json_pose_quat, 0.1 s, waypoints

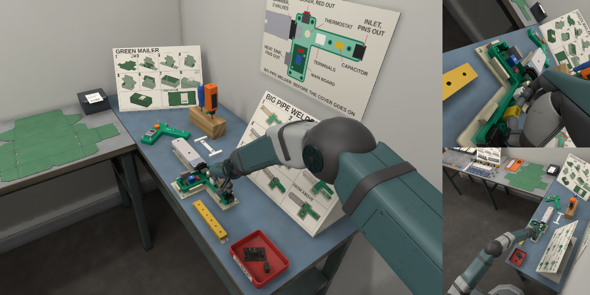R -86 -708 832, -18 -1 -98, 2 -100 1, 8, tips 17 30 107, 18 61 107, 6 44 66. Base. Camera 319 -165 1520, -47 -64 -61, -81 58 1
{"arm": {"position": [-0.086, -0.708, 0.832], "rotation": [0.004, 0.996, 0.011, -0.091], "gripper": 0.008, "thumb": [0.017, 0.030, 0.107], "index": [0.018, 0.061, 0.107], "middle": [0.006, 0.044, 0.066]}, "base": [0.000, 0.000, 0.000]}

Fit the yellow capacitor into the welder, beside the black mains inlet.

{"arm": {"position": [-0.086, -0.707, 0.829], "rotation": [0.000, 0.996, 0.011, -0.093], "gripper": 0.004, "thumb": [0.018, 0.033, 0.105], "index": [0.018, 0.058, 0.107], "middle": [0.006, 0.044, 0.065]}}
